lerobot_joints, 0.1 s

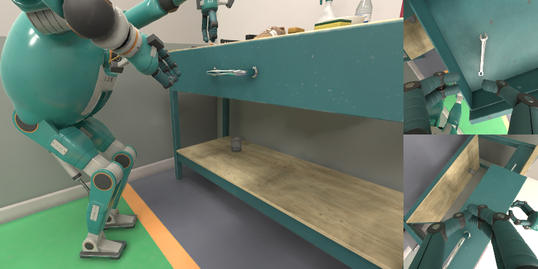R joints 44 119 -58 104 22 54 22, 445 -379 578, 41 80 -44, -25 56 79, 0, tips 0 -6 144, 12 2 146, -12 2 146. L joints 139 12 -80 45 -77 98 -18, 550 -132 676, 4 5 -100, 17 -98 -4, 34, tips 0 26 129, 12 -25 131, -12 -25 130. Torso joints 337. Camera 525 -943 599, -2 95 -30, 100 1 -3
{"right_j1.pos": 44.0, "right_j2.pos": 119.4, "right_j3.pos": -58.1, "right_j4.pos": 104.0, "right_j5.pos": 22.3, "right_j6.pos": 54.3, "right_j7.pos": 22.0, "right_grip.pos": 0, "right_thumb_x.pos": 0.0, "right_thumb_y.pos": -6.3, "right_thumb_z.pos": 144.3, "right_index_x.pos": 11.5, "right_index_y.pos": 2.3, "right_index_z.pos": 146.1, "right_middle_x.pos": -11.5, "right_middle_y.pos": 2.3, "right_middle_z.pos": 146.1, "left_j1.pos": 139.4, "left_j2.pos": 12.5, "left_j3.pos": -80.3, "left_j4.pos": 45.1, "left_j5.pos": -77.3, "left_j6.pos": 97.7, "left_j7.pos": -17.5, "left_grip.pos": 27, "left_thumb_x.pos": 0.0, "left_thumb_y.pos": 26.3, "left_thumb_z.pos": 129.2, "left_index_x.pos": 11.5, "left_index_y.pos": -24.7, "left_index_z.pos": 130.6, "left_middle_x.pos": -11.5, "left_middle_y.pos": -24.7, "left_middle_z.pos": 130.3, "t1.pos": 337.0}

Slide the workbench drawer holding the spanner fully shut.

{"right_j1.pos": 44.0, "right_j2.pos": 119.4, "right_j3.pos": -58.1, "right_j4.pos": 104.0, "right_j5.pos": 22.3, "right_j6.pos": 54.2, "right_j7.pos": 22.0, "right_grip.pos": 0, "right_thumb_x.pos": 0.0, "right_thumb_y.pos": -5.8, "right_thumb_z.pos": 144.1, "right_index_x.pos": 11.5, "right_index_y.pos": 1.6, "right_index_z.pos": 145.9, "right_middle_x.pos": -11.5, "right_middle_y.pos": 1.6, "right_middle_z.pos": 145.9, "left_j1.pos": 142.1, "left_j2.pos": 19.1, "left_j3.pos": -80.1, "left_j4.pos": 58.3, "left_j5.pos": -76.3, "left_j6.pos": 101.4, "left_j7.pos": -10.9, "left_grip.pos": 33, "left_thumb_x.pos": 0.0, "left_thumb_y.pos": 32.3, "left_thumb_z.pos": 130.7, "left_index_x.pos": 11.5, "left_index_y.pos": -32.2, "left_index_z.pos": 133.6, "left_middle_x.pos": -11.5, "left_middle_y.pos": -32.2, "left_middle_z.pos": 133.3, "t1.pos": 337.0}
